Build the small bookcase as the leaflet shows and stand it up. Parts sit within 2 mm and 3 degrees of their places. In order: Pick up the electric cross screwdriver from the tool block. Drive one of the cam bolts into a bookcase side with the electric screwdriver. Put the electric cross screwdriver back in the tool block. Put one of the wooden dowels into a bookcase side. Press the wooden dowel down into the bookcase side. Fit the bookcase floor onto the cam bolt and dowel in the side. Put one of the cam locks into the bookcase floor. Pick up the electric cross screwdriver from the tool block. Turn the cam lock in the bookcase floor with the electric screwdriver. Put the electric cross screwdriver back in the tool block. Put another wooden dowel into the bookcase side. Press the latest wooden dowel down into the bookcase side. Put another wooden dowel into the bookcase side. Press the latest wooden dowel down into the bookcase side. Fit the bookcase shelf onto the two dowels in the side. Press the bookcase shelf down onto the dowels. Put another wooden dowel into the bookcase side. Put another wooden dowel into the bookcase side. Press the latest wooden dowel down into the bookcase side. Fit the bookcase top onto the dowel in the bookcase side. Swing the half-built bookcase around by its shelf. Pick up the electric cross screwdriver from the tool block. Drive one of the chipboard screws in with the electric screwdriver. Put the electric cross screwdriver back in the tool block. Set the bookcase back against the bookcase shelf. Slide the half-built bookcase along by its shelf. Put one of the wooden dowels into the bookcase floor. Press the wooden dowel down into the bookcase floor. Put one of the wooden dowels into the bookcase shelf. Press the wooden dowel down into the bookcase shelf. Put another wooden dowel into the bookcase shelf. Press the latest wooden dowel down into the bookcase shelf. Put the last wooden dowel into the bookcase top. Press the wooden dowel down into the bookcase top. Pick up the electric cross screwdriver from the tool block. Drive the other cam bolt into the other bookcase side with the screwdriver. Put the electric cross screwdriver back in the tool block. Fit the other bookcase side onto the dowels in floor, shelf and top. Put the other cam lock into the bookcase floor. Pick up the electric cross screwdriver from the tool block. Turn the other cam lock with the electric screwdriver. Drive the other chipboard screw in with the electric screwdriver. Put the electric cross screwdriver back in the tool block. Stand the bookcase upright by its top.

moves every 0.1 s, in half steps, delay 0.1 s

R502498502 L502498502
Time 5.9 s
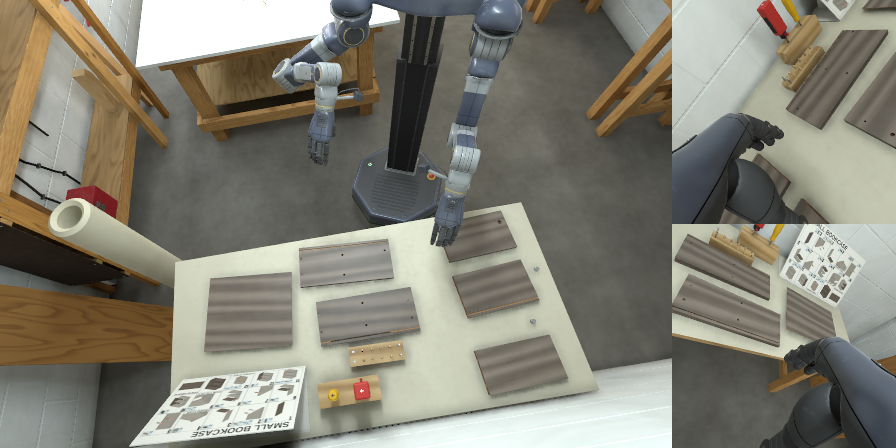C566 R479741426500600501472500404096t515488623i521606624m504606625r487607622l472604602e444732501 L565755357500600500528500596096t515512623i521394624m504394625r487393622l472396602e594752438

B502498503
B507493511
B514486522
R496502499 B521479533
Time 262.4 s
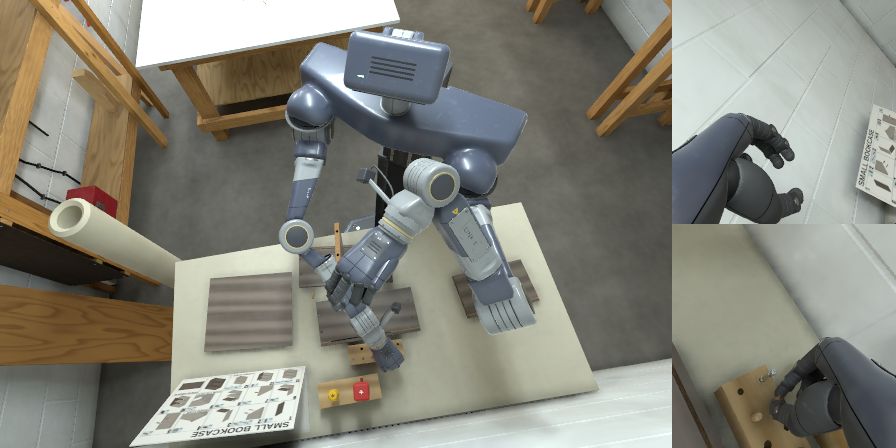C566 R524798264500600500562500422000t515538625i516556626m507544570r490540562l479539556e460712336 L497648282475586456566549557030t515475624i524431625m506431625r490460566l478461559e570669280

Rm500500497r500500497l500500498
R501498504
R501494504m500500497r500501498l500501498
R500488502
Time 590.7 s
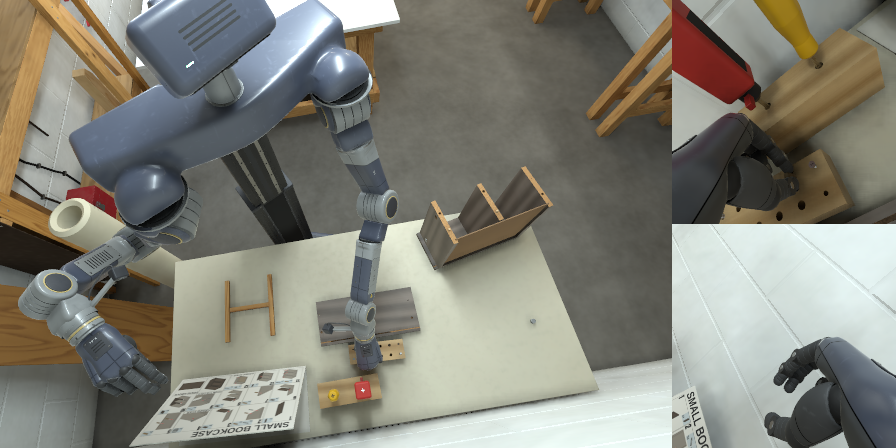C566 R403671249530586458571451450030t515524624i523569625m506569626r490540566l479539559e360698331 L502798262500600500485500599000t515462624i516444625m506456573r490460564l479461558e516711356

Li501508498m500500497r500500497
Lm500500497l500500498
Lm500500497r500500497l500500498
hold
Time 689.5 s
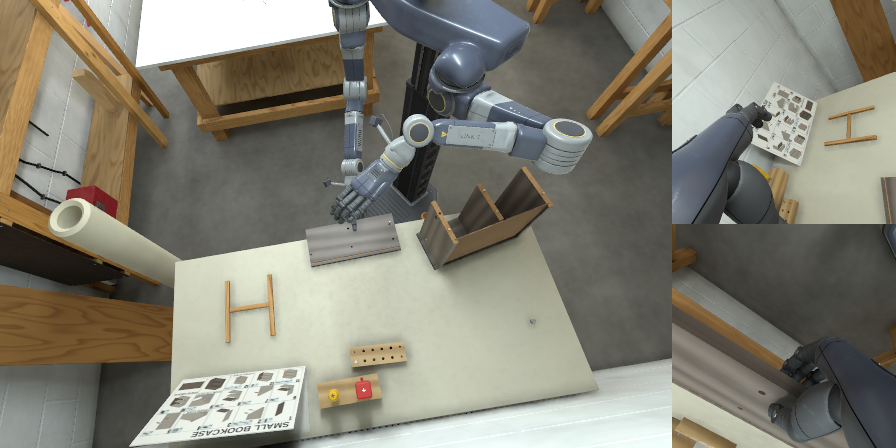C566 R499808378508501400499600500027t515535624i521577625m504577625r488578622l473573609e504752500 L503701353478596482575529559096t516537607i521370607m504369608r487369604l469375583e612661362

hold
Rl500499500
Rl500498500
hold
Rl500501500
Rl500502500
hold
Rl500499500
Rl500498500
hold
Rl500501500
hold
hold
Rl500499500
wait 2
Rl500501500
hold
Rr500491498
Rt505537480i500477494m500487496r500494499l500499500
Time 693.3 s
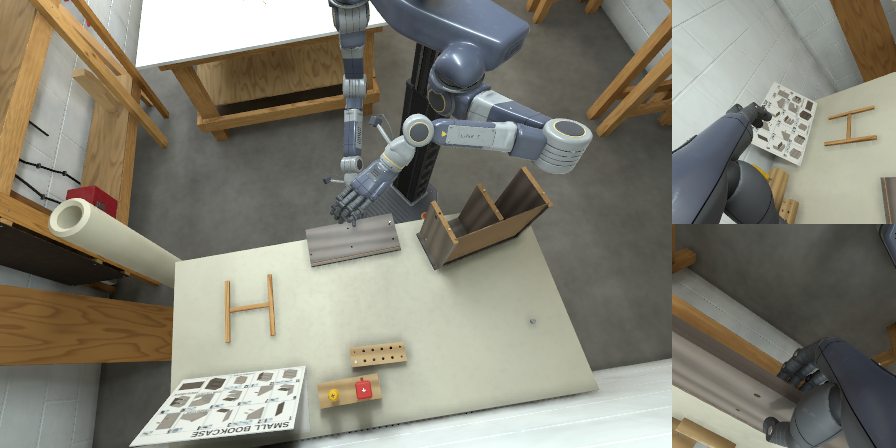C566 R498808381508500400500600500038t515520624i521572626m504572625r488573621l473577609e503752503 L503701353478596482575529559096t516537607i521370607m504369608r487369604l469375583e612661362

Ri500502500m500501500
Rm500503500
Rl499500500
hold
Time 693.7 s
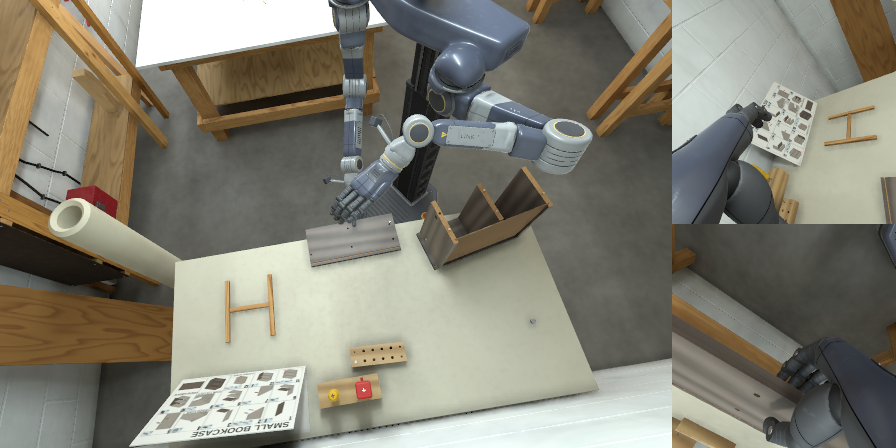C566 R498808381508500400500600500039t515520624i521574626m504574625r487575621l473577609e503752503 L503701353478596482575528559096t516537607i521370607m504369608r487369604l469375583e612661362

R499500504
R499500504
hold
hold
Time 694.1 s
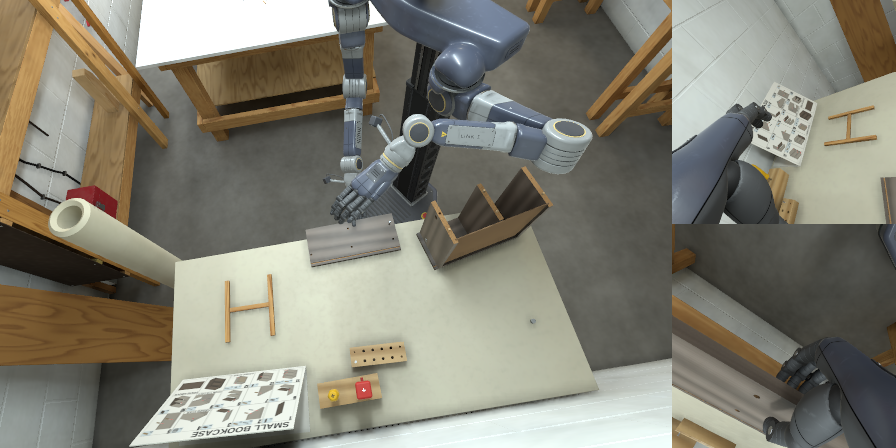C566 R498808381508500400500600500040t515520624i521574626m504574625r487575621l472577609e503752503 L503701353478596482575528559096t516537607i521370607m504369608r487369604l469375583e612661362

Rt500504501i500495500m500496501r500496500l500496500
R500498500l500495500
Rt500504500i500494500m500495500r500496500l500495500
Rt500506500i500494500m500494500r500496500l500495500
Rt500506500i500494500m500494500r500496500l500495500
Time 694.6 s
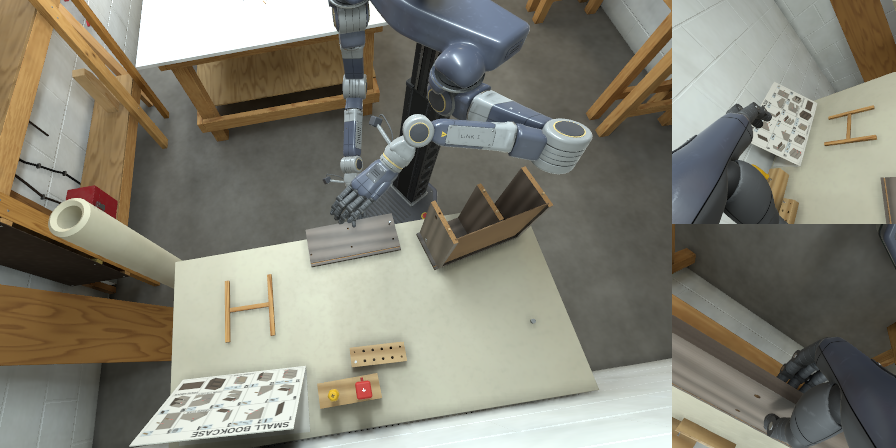C566 R498808381508500400500600500028t515525625i521567626m504569626r487570621l472571609e503752503 L503701353478596482575529559096t516537607i521370607m504369608r487369604l469375583e612661362

Rt500505500i500494500m500495500r500496500l500495500
Rt500505500i500494500m500494500r500496500l500495500
Rt500505500i500494500m500494500r500496500l500495500
Rt500505500i500494500m500494500r500496500l500495500
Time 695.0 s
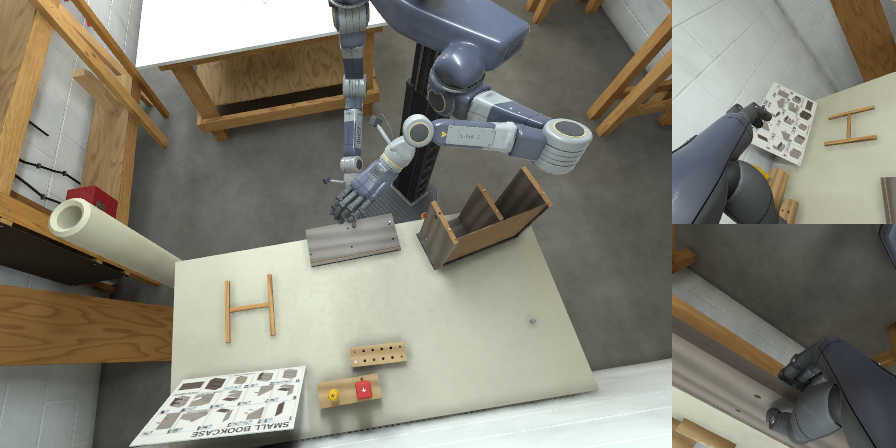C566 R498808381508500400500600500015t515531625i521560626m504561626r487565621l472564609e503752503 L503701353478596482575529559096t516537607i521370607m504369608r487369604l469375583e612661362

Rt500505500i500499500m500494500r500496500l500495500
Rt500509497i499494498m500497498r500492500l500492500
Rt503529487i499483493m501492496r500491500
R502498500t507545473i498473487m501487493l501495499
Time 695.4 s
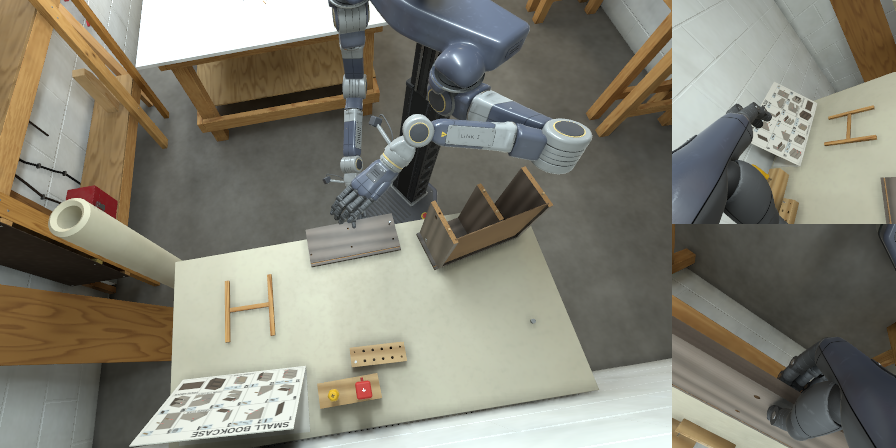C566 R498808381508501400500600501010t515533625i521558626m504559626r487558622l472558610e503752503 L503701353478596482575528559096t516537607i521370607m504369608r487369604l469375583e612661362

Rt508550466i498471484m501485492r501492497l502496499
Rt508550466i497470484m500484492r501490496l501495499
Rl501496499
Rl501495499
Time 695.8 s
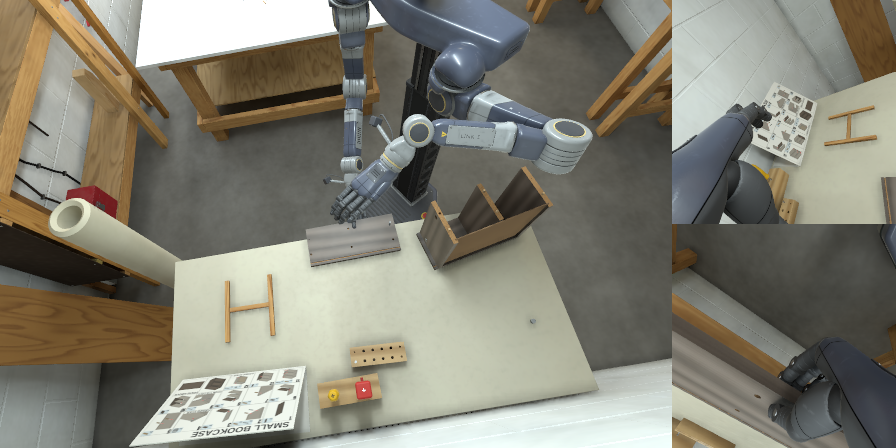C566 R498808381508500400499600500008t515534624i521557625m502558625r487558622l471557610e503752503 L503701353478596482575529559096t516537607i521370607m504369608r487369604l469375583e612661362

Rl502495498
hold
R502496502
hold
hold
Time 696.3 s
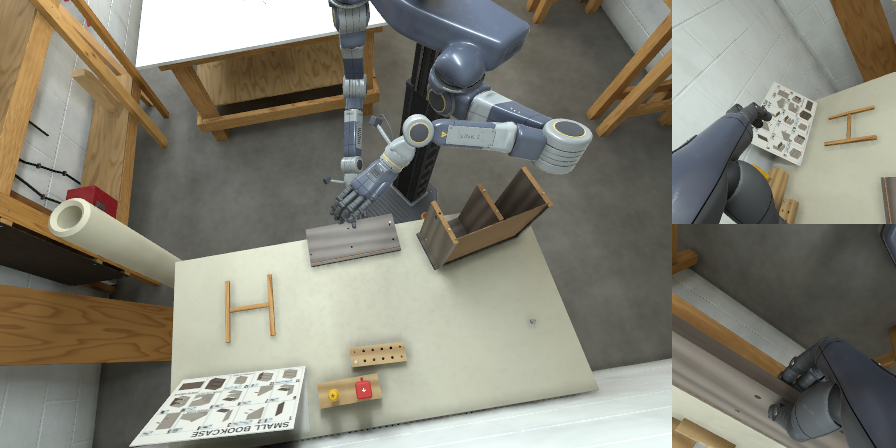C566 R498808381508500400499600500008t515534624i521557625m501557625r486557622l472557609e503752503 L503701353478596482575528559096t516537607i521370607m504369608r487369604l469375583e612661362

R502466502502498498500 L512490486
R502436502506494499500 L525480464
R500426502512488502500t507549467m504485492r502490496l501497499 L536472451
R498426502521480505500i498468482 L539470446e537506533
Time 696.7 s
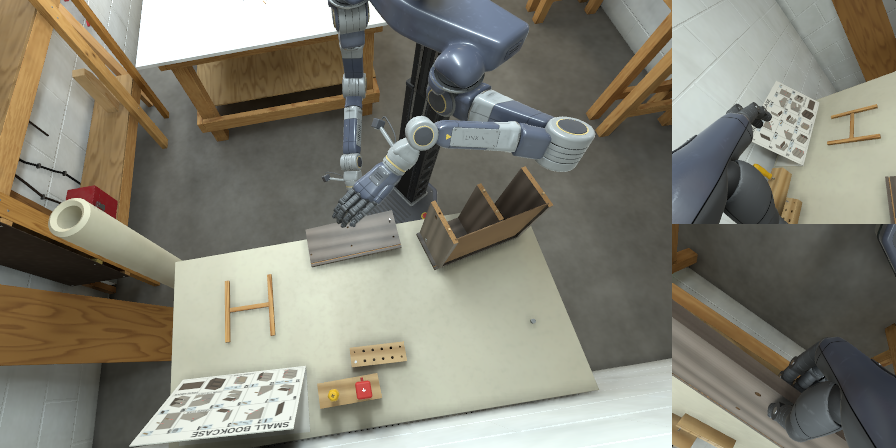C566 R498800381511504401498600504008t517535624i521559626m501557625r487555622l473554608e503752505 L506699347478596482575528559096t516537607i521370607m504369608r487369604l469375583e618663366

R496428503525476507500 L534474451e528502527
R494430503525476507500 L525480462
R494440503521474509500t503548468i498467482m501487494r501495498 L513488480
R496448501520472511500
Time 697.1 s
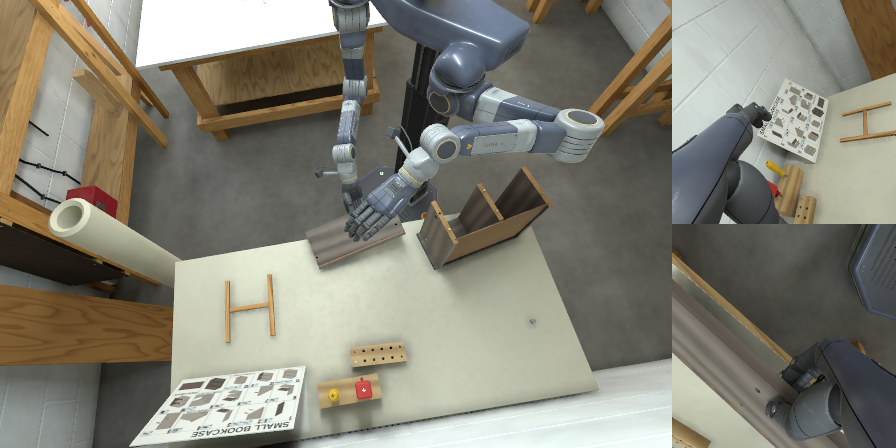C566 R498787382527525407490597523007t519535624i521559626m504556624r488552621l473553608e504752498 L513694337478596482575528559096t516537607i521370607m504369608r487369604l469375583e622663370

R496456499518472512500
R496462499516470512500
R498466500514470514500t501549468
R500466500514470514500
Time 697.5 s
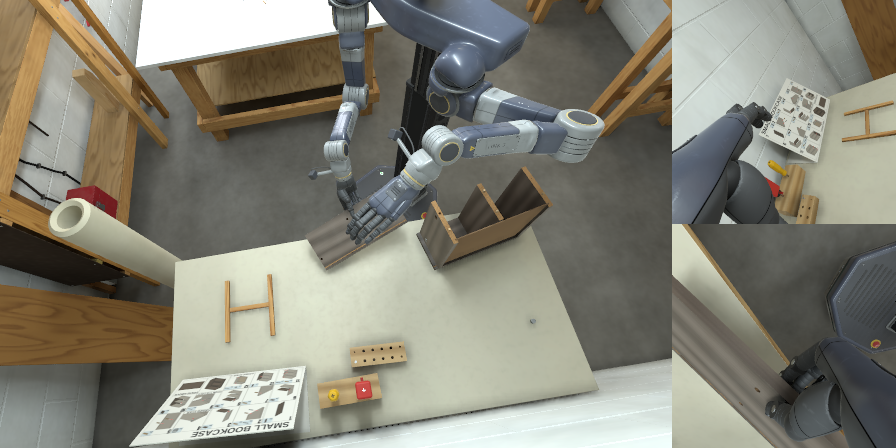C566 R497779382543541420475591534008t519535624i521559626m503556625r488552621l473553608e504750487 L513694336478596482575528559096t516537607i521370607m504369608r487369604l469375583e622663370

R498468500514470514500
R498468500516470514500
R498468500516472514500
R498468498514472514500
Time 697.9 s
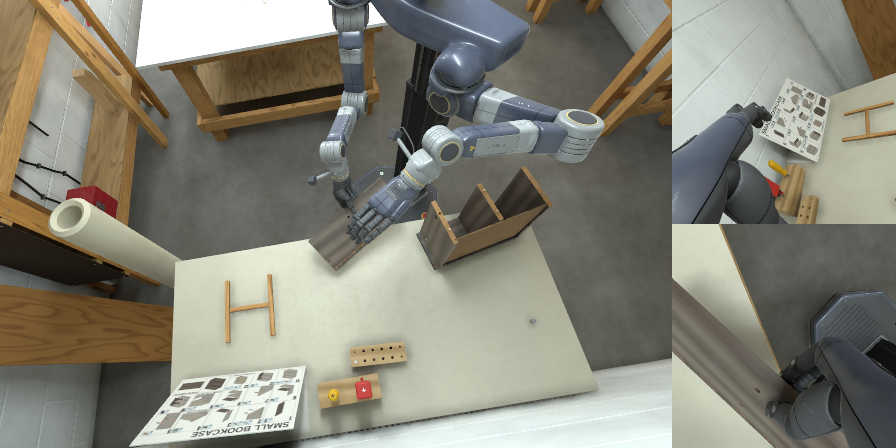C566 R497774383554556437458582537007t519535624i521559626m503556625r488552621l473553608e502747475 L513694336478596482575528560096t516537607i521370607m504369608r487369604l469375583e622663370

R498472500512470515500t500548468i498466482
R500476500510468515500
R500482500506468517500
R500482500504468518500
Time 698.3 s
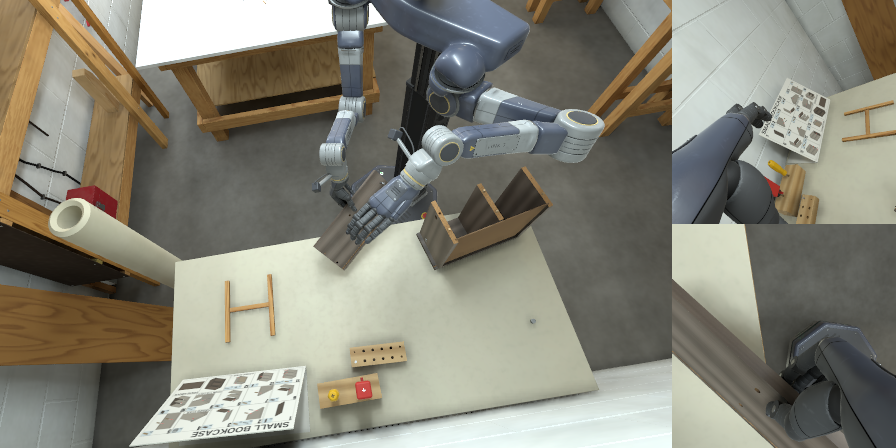C566 R497769383559568456440573533008t519535624i521559626m503556625r488552621l473553608e500743467 L513694336478596482575528559096t516537607i521370607m504369608r487369604l469375583e622663370

R500484500502470516500
R502484498502470516500
R502484500504468516500t499548468
R502482498504468518500
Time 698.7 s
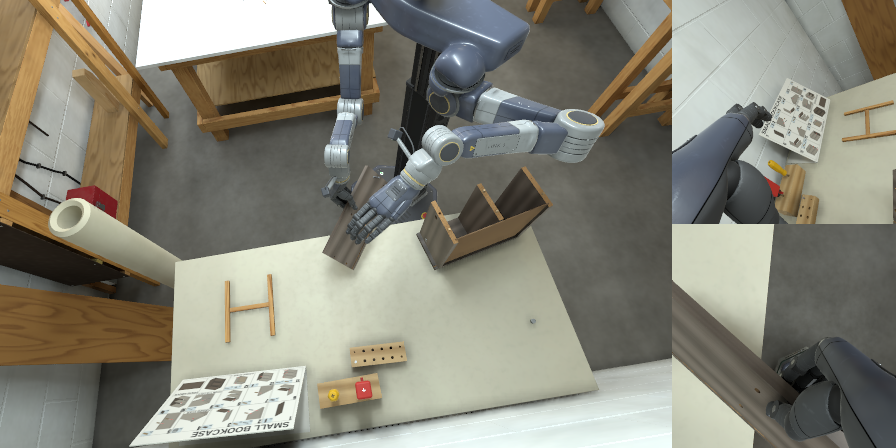C566 R497767383558577473425563519008t518535624i521559626m503556625r488552621l473553608e498740463 L513694336478596482575528559096t516537607i521370607m504369608r487369604l469375583e622663370

R502484500504468518500
R502484500502468516500
R500486500500468516500
R500488500500470514500
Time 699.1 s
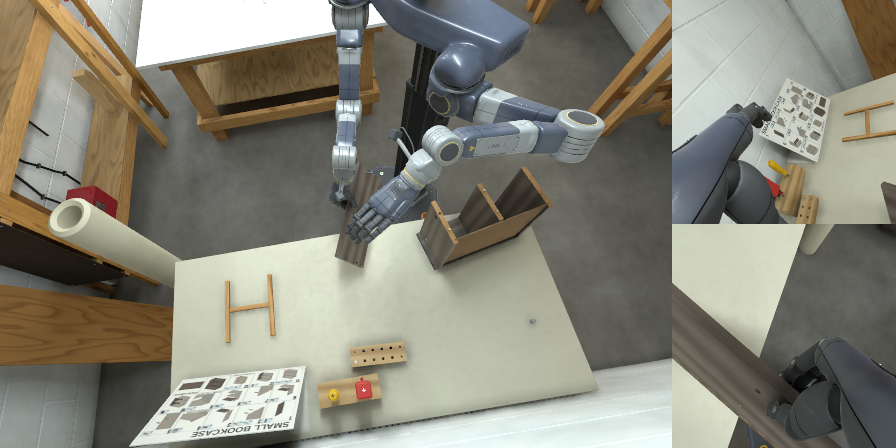C566 R498764382552585490415552501008t518535624i521559626m503556625r488553621l473553608e497738460 L513694336478596482575528560096t516537607i521370607m504369608r487369604l469375583e622663370

R500490502499482508500
Rt498548468i498466481r501494497
hold
hold
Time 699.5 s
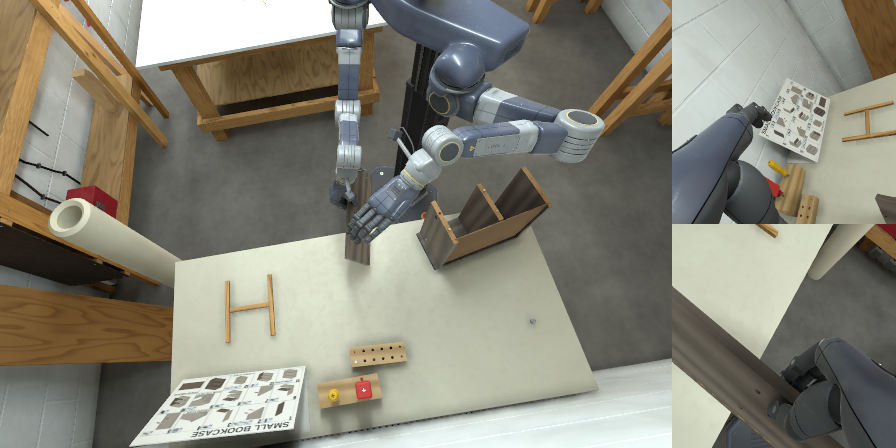C566 R497763382547588495412547491008t517535624i521559626m503556625r488553621l473553608e496738459 L513694336478596482575528559096t516537607i521370607m504369608r487369604l469375583e622663370

hold
hold
hold
L499496504
hold
